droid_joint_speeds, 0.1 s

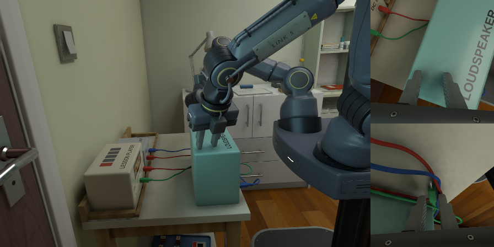R joints 15 59 38 99 144 -52 96, 408 -17 778, -27 36 -89, -80 -61 0, 18. L joints 4 20 0 104 7 49 97, 461 183 925, 12 -41 -90, -96 -29 0, 31. Torso joints 453. Base. Camera 513 771 1176, 0 -95 -31, -100 1 -5

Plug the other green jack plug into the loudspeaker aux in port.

[-0.01, 0.03, -0.03, 0.00, -0.02, 0.04, 0.00, 0.84, 0.00, 0.00, 0.00, 0.00, 0.00, 0.00, 0.00, 0.71, 0.000, 0.000, 0.000, 0.00]
